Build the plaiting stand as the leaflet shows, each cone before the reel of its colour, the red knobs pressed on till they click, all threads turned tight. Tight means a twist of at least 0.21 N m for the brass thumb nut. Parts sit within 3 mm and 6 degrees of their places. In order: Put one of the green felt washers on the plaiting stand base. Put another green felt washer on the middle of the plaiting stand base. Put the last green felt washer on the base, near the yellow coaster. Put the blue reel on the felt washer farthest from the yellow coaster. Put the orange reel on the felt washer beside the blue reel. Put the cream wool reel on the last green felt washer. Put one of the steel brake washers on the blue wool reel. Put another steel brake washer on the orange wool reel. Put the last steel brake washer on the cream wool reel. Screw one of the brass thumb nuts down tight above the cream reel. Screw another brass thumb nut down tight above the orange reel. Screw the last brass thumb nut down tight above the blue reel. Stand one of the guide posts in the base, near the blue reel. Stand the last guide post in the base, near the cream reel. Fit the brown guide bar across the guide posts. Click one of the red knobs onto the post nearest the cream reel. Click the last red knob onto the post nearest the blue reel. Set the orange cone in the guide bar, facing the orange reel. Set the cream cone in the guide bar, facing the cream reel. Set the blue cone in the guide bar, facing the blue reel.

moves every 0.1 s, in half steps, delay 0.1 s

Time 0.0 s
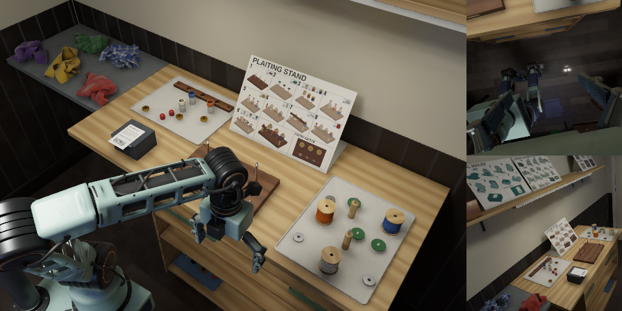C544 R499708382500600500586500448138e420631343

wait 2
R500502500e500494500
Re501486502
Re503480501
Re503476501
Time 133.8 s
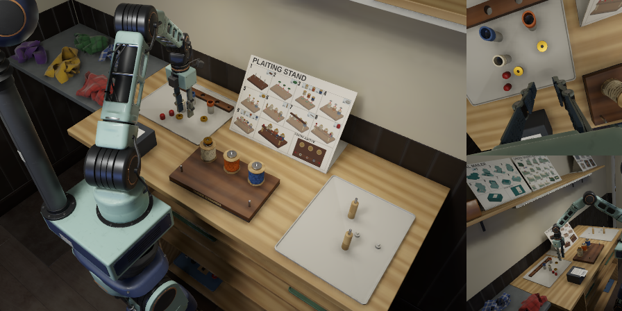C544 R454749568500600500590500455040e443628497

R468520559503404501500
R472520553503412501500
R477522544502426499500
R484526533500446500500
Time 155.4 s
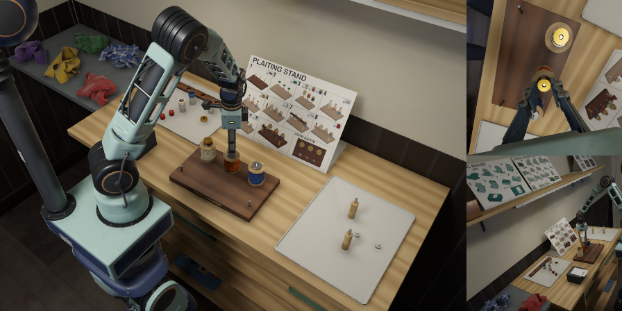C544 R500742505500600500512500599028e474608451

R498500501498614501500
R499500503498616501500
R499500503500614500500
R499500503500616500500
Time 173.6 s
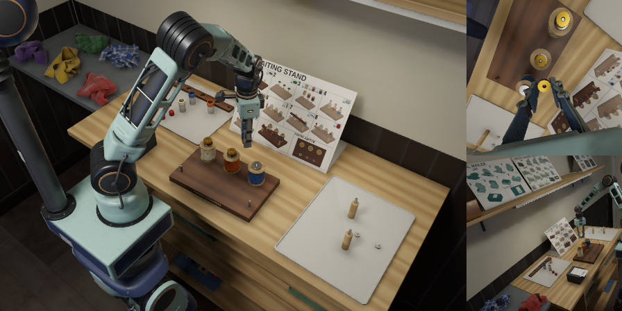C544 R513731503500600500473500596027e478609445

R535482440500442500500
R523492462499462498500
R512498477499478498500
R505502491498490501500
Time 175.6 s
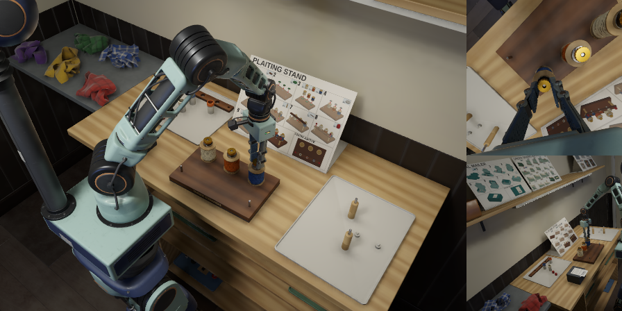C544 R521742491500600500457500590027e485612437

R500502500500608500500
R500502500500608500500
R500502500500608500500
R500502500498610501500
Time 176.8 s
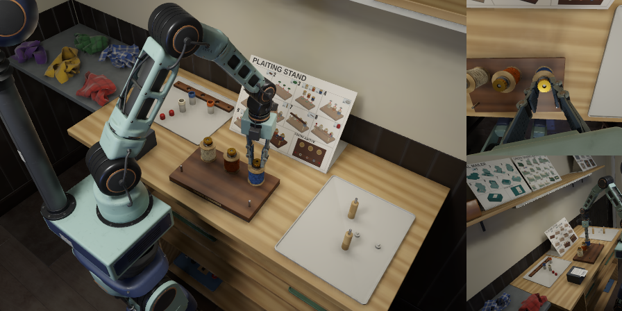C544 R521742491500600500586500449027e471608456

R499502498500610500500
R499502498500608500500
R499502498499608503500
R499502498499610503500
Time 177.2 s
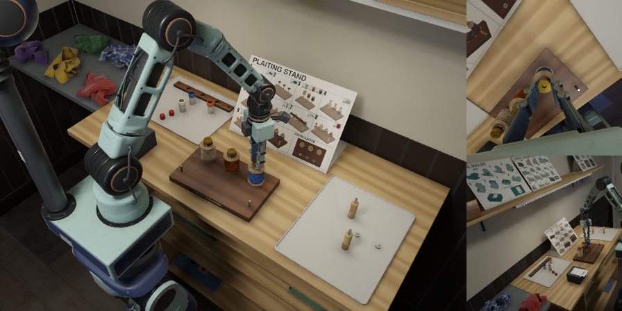C544 R521742491500600500531500405027e468608460

R499502498500610500500
R499502498499610498500
R499502498498608501500
R499502498498606501500
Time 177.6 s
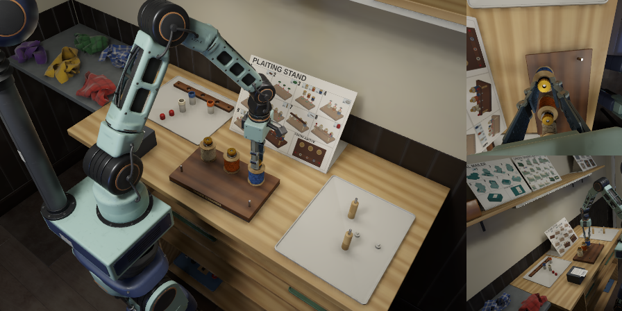C544 R521742491500600501451501413027e464609466

R499502498498606501500
R499502498498610501500
R499502498498608501500
R499502498498608501500
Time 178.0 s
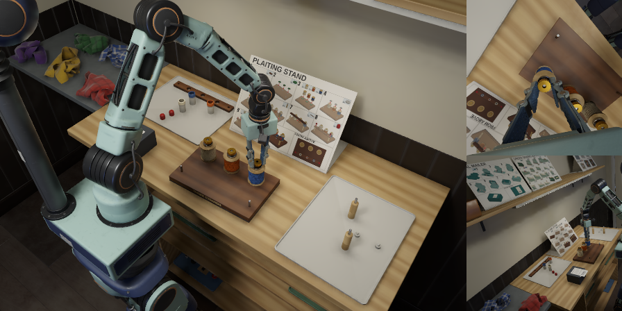C544 R521742491500600501403500475027e460611472

R499502498498610501500
R500502500498610501500
R500502500498610501500
R501502497498606501500
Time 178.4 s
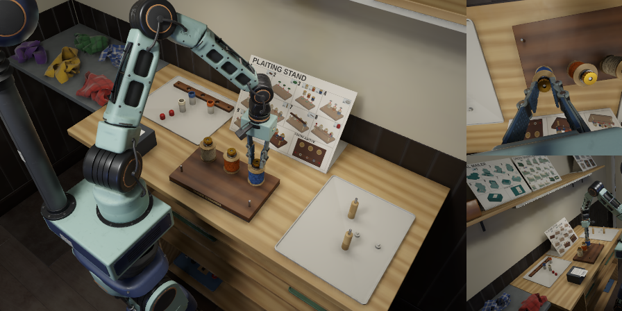C544 R520742491500600501416499554027e456614478

R501502497498602501500
R501500497498562501500
R501500497500522500500
hold
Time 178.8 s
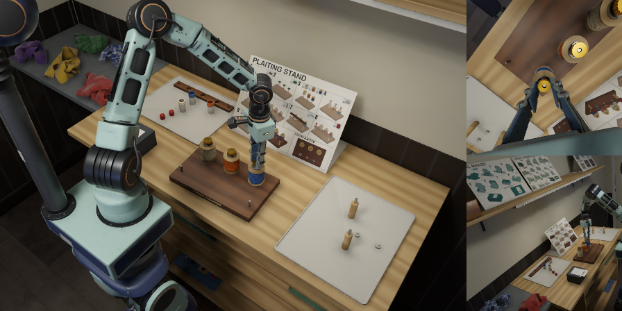C544 R520742491500600501460499592027e452617485

hold
R501502497498498501510
hold
hold
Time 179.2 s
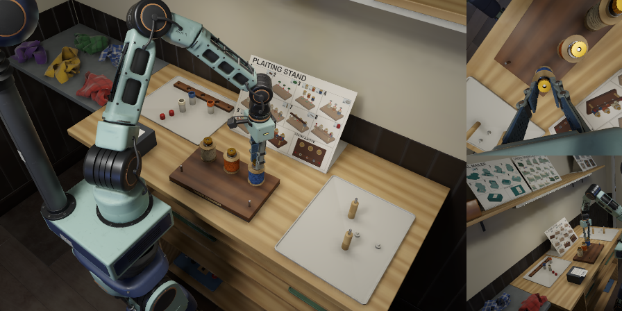C544 R520742491499600500461500592032e452618485

R501500502
R501498502500492500500
R499498503500452500500
R500496504502408499500
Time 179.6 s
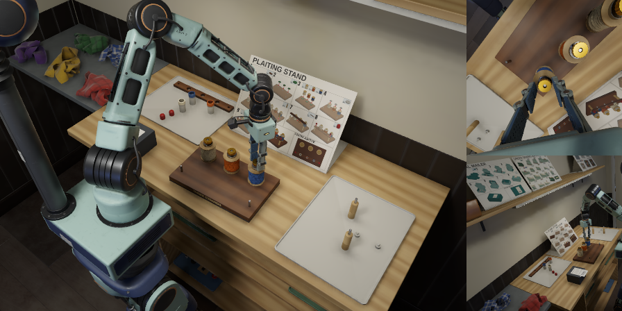C544 R521742491499600500455500589037e452618485

R501496502502386499500
R500500500500384500500
R500500500500384500500
R501498502502384499500
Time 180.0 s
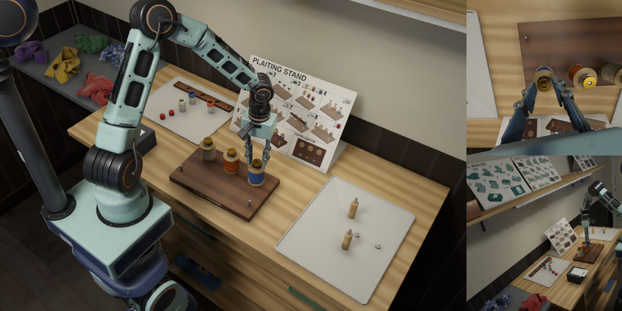C544 R521742491500600500401500515037e457613476

R500500500503384501500
R500500500500384500500
R500500500500384500500
R500500500500384500500
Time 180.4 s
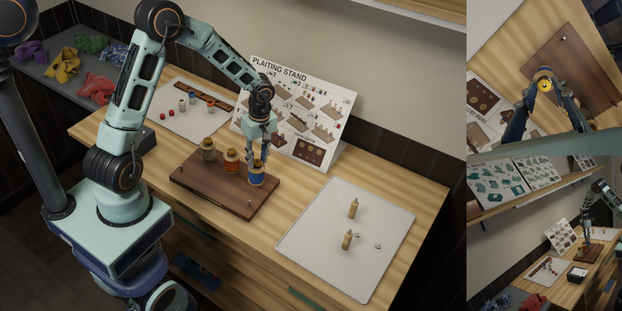C544 R521742491500600500418500443037e461611471

R502500499500382500500
R500500500501386502500
R498498501501386502500
R499500498502386499500
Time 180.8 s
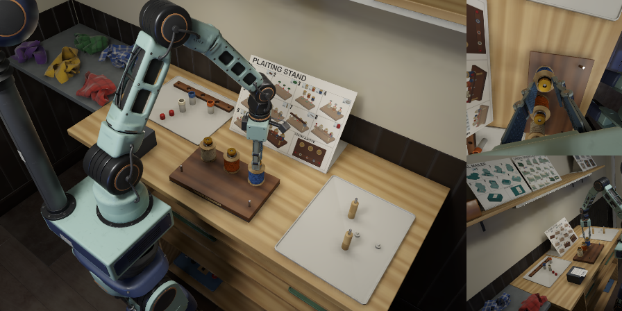C544 R521742491500600500492500400037e465609465

R499500498502384499500
R500500500500386500500
R500500500500384500500
R500500500500384500500
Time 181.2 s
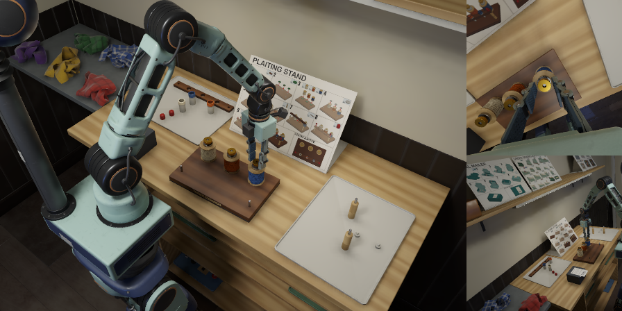C544 R521742491500600500571500430037e469608458

R500500500500386500500
R500500500500386500500
R500500500501386502500
R500500500501386502500
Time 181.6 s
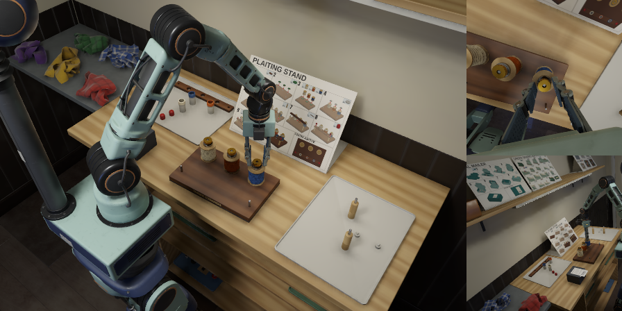C544 R520742491500600500598500520037e474609451

R500500500502384499500
R500500500502384499500
R499500498500384500500
R500500500500384500500
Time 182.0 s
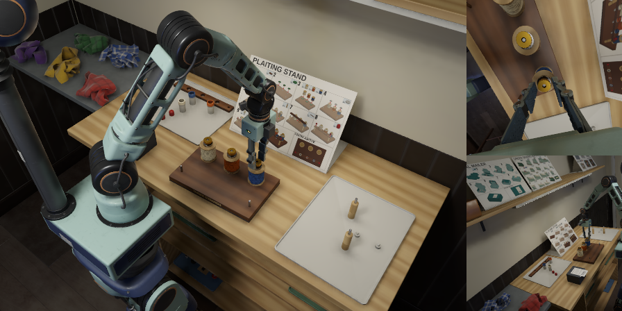C544 R521742491500600500556500583037e478609446

R500500500500386500500
R500500500500384500500
R500502500502386499500
R500500500502392499487
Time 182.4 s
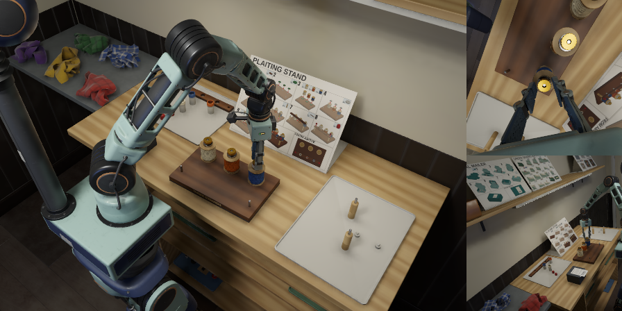C544 R521742491500600500473500596037e482611440

R500500500500434500500
R500500500500476500500
hold
hold
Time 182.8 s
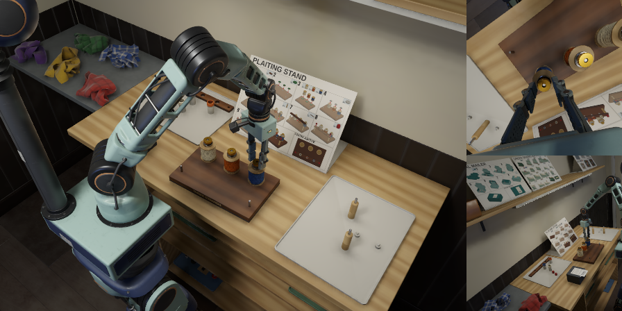C544 R521742491500600500437500578030e485613436

hold
R500500500500508500500
R500500500500548500500
R500500500500592500496
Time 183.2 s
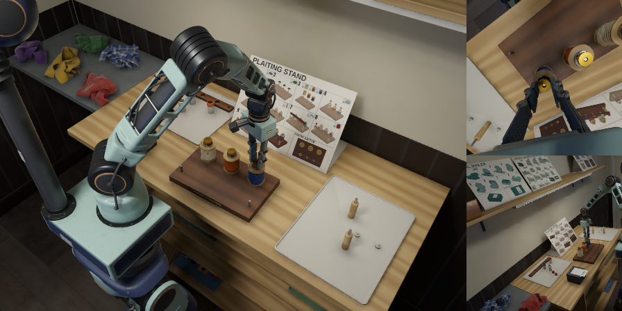C544 R521742491500600500443500582028e485613436

R500500500499614503500
R500500500499618503500
R500500500500616500500
R500500500497614499500
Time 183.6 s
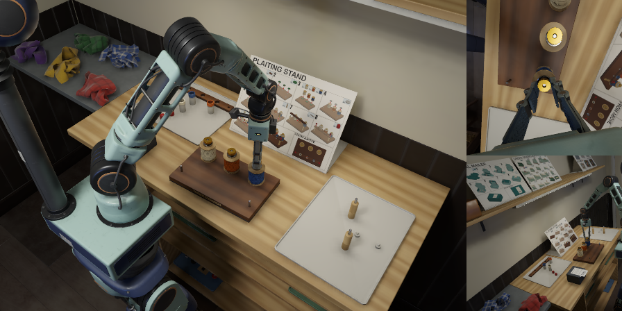C544 R521742491499600501523499597028e481611442

R500500500497616499500
R500500500498614501500
R500500500500614500500
R500500500500614500500
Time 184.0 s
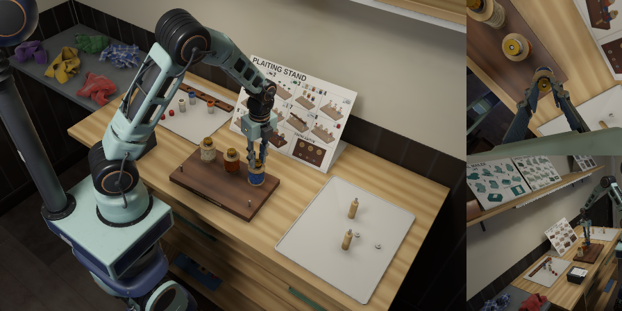C544 R521742491500600501589500545028e476609448

R500500500498614501500
R500500500498616501500
R500500500498618501500
R500500500500616500500
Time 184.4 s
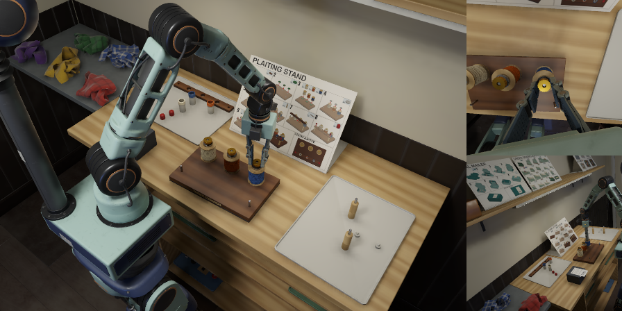C544 R521742491500600500587500451028e471608456

R500500500500614500500
R500500500500614500500
R500500500498618501500
R500500500498616501500
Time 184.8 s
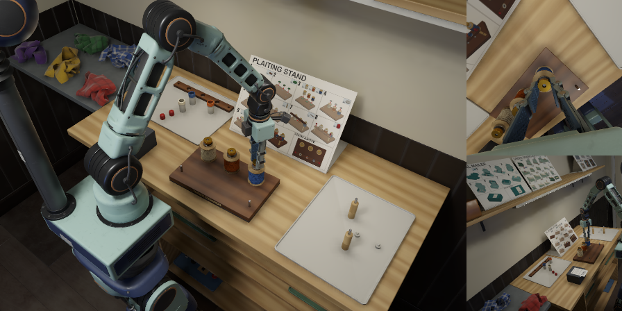C544 R521742491500600500519500402028e467609462

R500500500500616500500
R501502502500616500500
R501500502498616501500
R501500502498614501500
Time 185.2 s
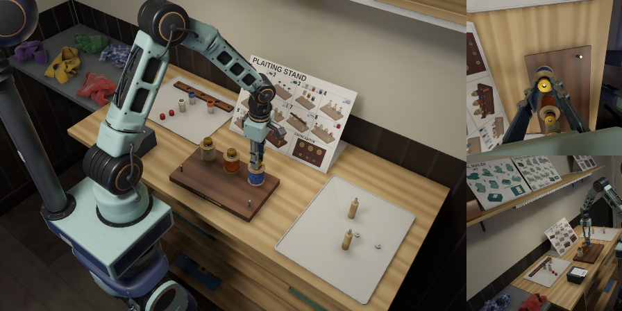C544 R521742491499600501436500423028e463610468

R501500502497614499500
R501500502497616499500
R501502502500618500500
R500502500500616500500
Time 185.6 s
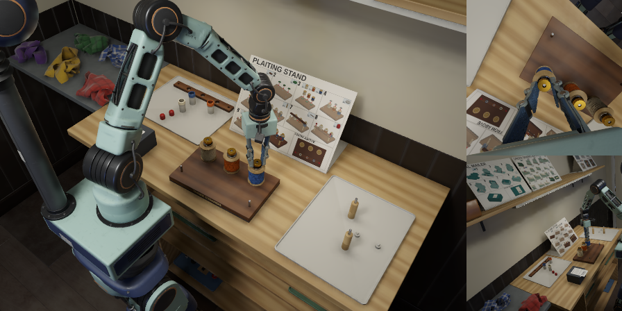C544 R521742491499600500401499488028e459612473

R501502502500616500500
R501502502498616501500
R501502502498614501500
R501502502497606499500
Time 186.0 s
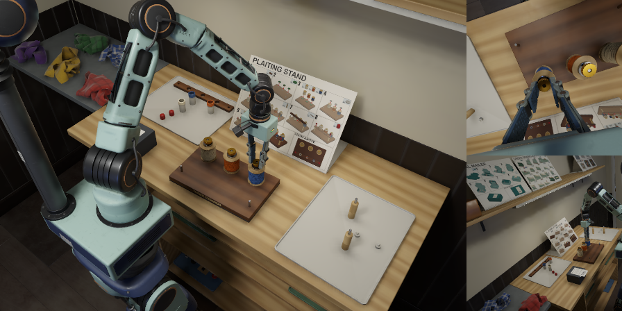C544 R521742491499600500427499569028e455615480

R501500502499566498500
hold
R501500502500502500500
R501500502500500500500
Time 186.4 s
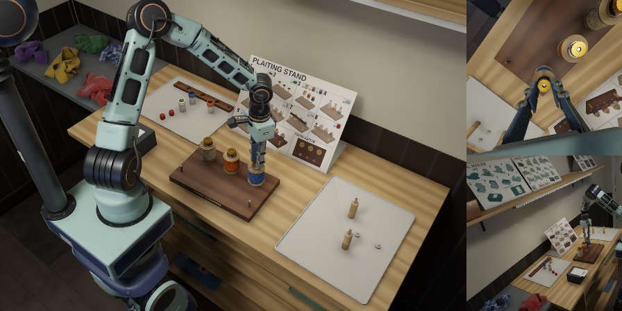C544 R521742491500600500460500592027e452618485

hold
R501500502500498500510
hold
hold
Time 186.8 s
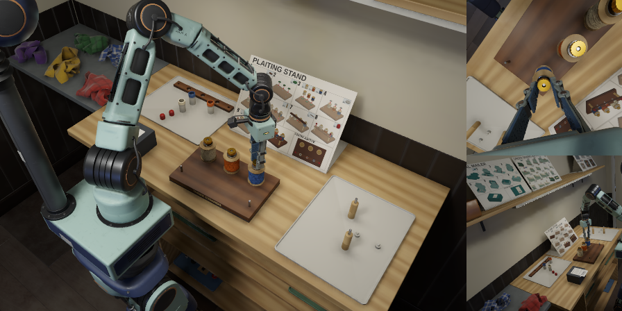C544 R521742492500600500461500592034e452618485

hold
R499502498500492500500
R499502498500452500500
R499500498500408500500
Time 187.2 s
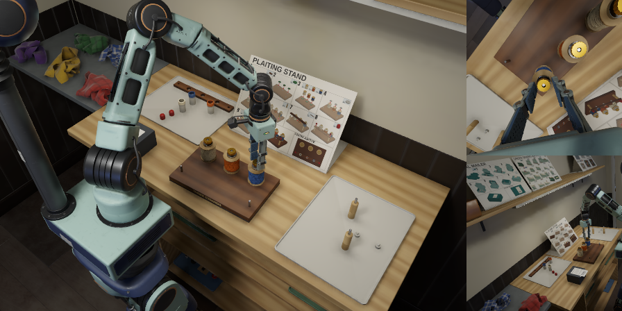C544 R521742492500600500447500585038e453617484

R500498500500388500500
R500500500500382500500
R500500500502384499500
R500500500503382501500
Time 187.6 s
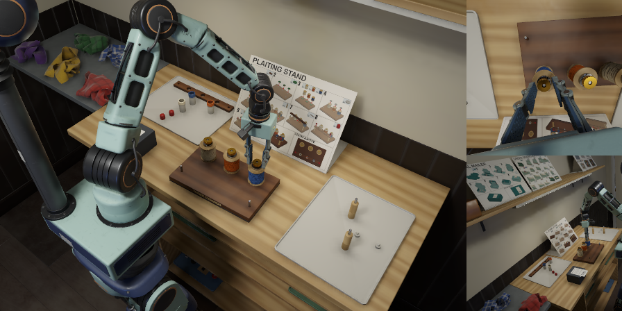C544 R521742491500600500404500526038e456614478

R500498500501384502500
R500500500500386500500
R500500500502384499500
R500500500502386499500
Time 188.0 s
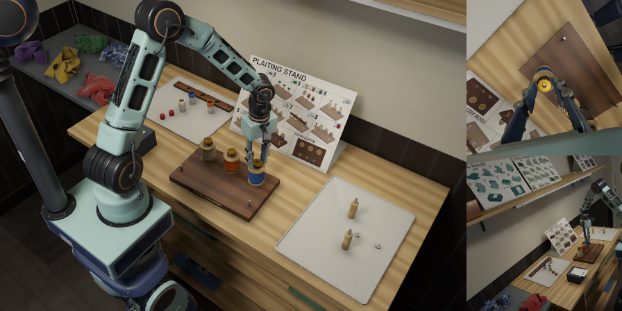C544 R520742491500600500418500443038e461611471

R500500500500384500500
R500500500500384500500
R500498500500382500500
R499500498500384500500
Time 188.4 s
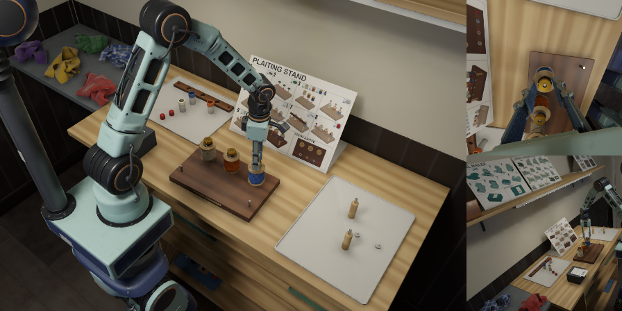C544 R521742491500600500503500400038e466609463

R500500500501386502500
R500500500501384502500
R500500500502386499500
R500500500502384499500
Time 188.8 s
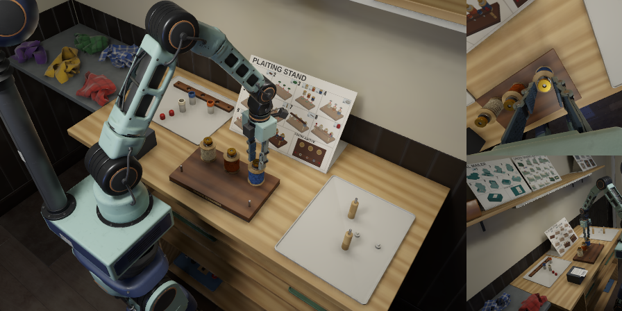C544 R521742491500600500578500438038e470608457

R500500500500384500500
R500500500500384500500
R500500500500384500500
R499500498500386500500
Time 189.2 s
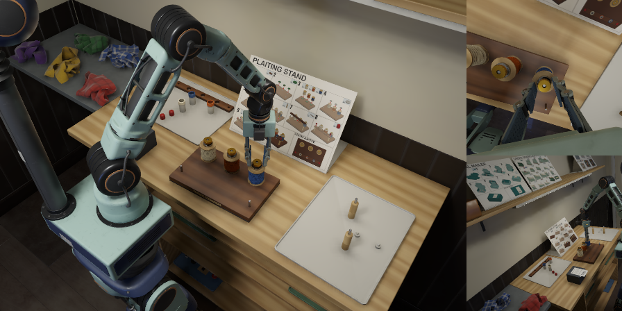C544 R521742491500600500598500520038e474609451

R500500500500386500500
R500500500500386500500
R500500500500384500500
R499500498501384502500
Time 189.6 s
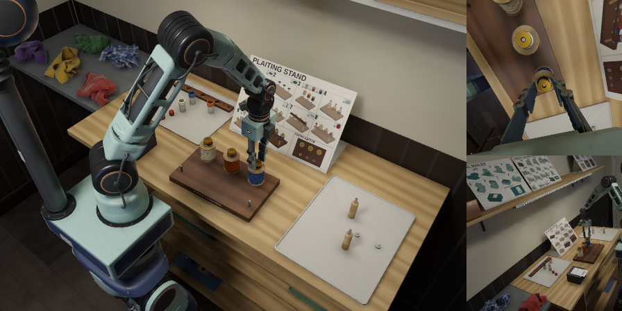C544 R521742491500600500557500582038e478609447

R500500500503384501500
R500502500502386499500
R500502500500386500500
R500500500500394500487
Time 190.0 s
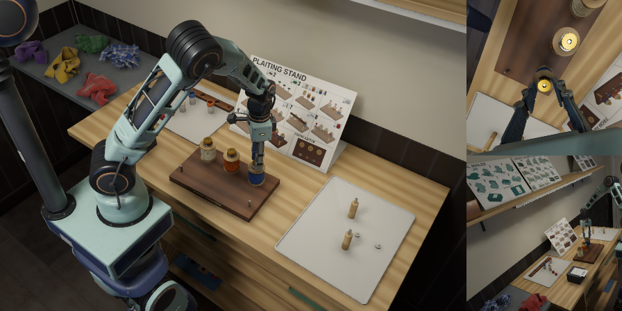C544 R520742491500600500474500596038e482611440

R502500499502432499500
hold
R500500500500496500500
R500500500498508501500
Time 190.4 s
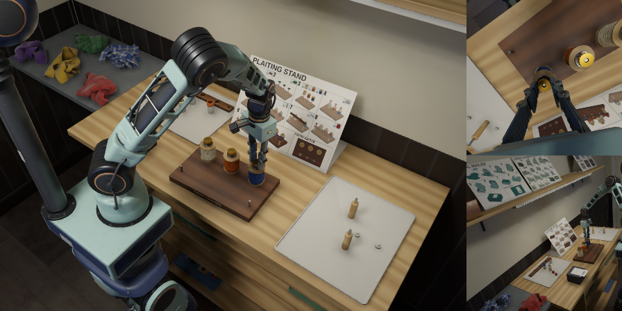C544 R521742491500600501437500578028e485613436

R500500500498550501495
R499500498500592500500
R498500501500612500500
R498500501500616500500
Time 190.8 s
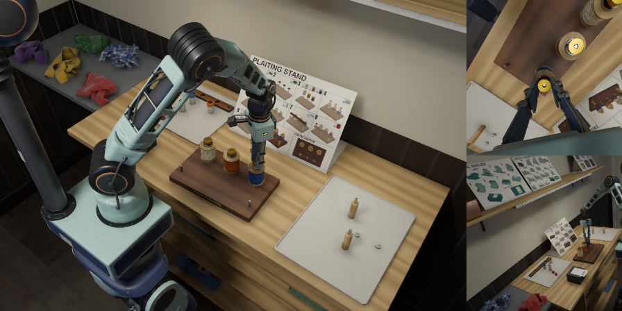C544 R521742491500600501478499598028e484612439

R498500501498618501500
R498500501498616501500
R498500501498616501500
R498500501498616501500
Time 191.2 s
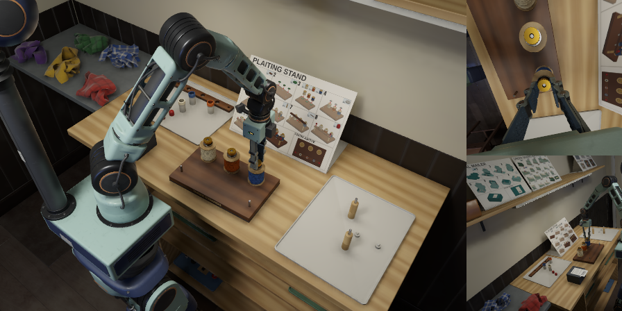C544 R521742491500600501561500579028e479610445

R498500501498616501500
R498500501498614501500
R501500502500616500500
R501500502500618500500
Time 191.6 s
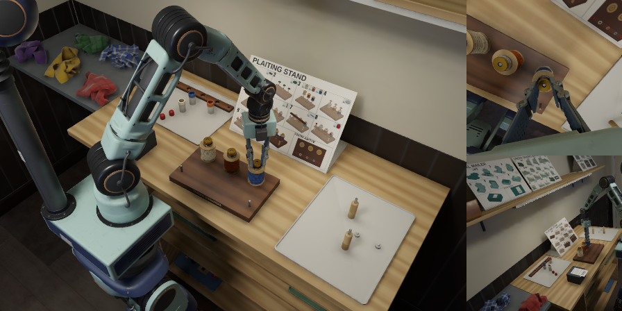C544 R521742491500600500600500493028e473608453

R501500502501616502500
R501500502501614502500
R501500502498616501500
R501500502498614501500
